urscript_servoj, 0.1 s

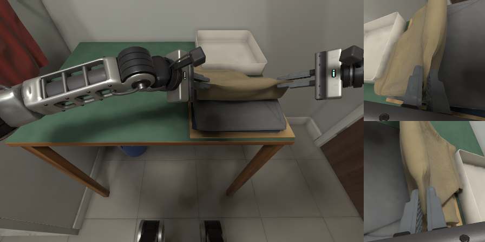R joints 23 70 -22 100 115 -56 -103, 480 -285 921, 43 72 -55, 78 2 63, 8. L joints 64 30 -74 113 -134 48 160, 469 -63 927, 47 -70 -55, -78 -3 -63, 7. Torso joints 354. Base. Head 0 53. Camera 115 0 1220, 61 0 -79, 0 -100 0
servoj([0.4041, 1.2136, -0.3769, 1.7422, 2.0017, -0.9829, -1.7918]) # right
rq_move(237) # right
servoj([1.1122, 0.5273, -1.2866, 1.9681, -2.3419, 0.8387, 2.7897]) # left
rq_move(238) # left
set_torso([0.354])
set_base([0.000, 0.000, 0.0000])
set_head([0.0000, 0.9182])

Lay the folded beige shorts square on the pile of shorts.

servoj([0.2565, 1.2622, -0.3163, 1.7958, 2.0598, -0.8837, -1.8933]) # right
rq_move(242) # right
servoj([0.9894, 0.5212, -1.2296, 2.0251, -2.4704, 0.8772, 2.7697]) # left
rq_move(243) # left
set_base([0.000, 0.000, -0.0001])
set_head([0.0018, 0.9163])
